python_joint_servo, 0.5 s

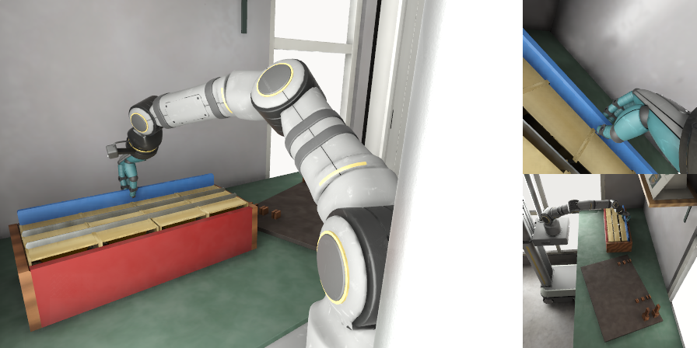R joints 25 56 50 66 -59 40 29, 681 38 144, 2 1 -100, 100 4 2, 7, tips 14 28 105, 20 48 105, 6 47 105. Torso joints 584. Base. Camera -92 271 428, 75 -60 -30, -62 -79 2
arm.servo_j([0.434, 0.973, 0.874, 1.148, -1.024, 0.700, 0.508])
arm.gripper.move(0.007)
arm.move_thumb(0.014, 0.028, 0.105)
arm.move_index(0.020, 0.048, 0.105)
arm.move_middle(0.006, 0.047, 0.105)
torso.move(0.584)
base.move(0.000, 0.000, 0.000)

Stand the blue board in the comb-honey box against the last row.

arm.servo_j([0.404, 1.024, 0.876, 1.075, -1.005, 0.765, 0.460])
arm.gripper.move(0.000)
arm.move_thumb(0.014, 0.043, 0.099)
arm.move_index(0.019, 0.042, 0.103)
arm.move_middle(0.005, 0.039, 0.101)
